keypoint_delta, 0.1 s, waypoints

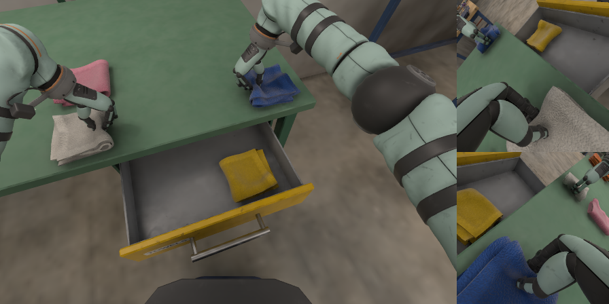R 62 412 449, 25 97 7, -92 26 -28, 5, tips 14 23 105, 18 41 105, 6 42 105. L -292 412 318, -24 97 -9, -90 -26 -34, 6, tips 11 -23 105, 18 -40 105, 2 -42 105. Base. Head 0 45. Camera 1254, 0 86 52, 100 0 0

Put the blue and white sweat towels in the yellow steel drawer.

R500501500494501499504498502t502532486i497481489m498490494 L500501500505501502495498499t505467486i497519489m502510494 B500500500 E500501
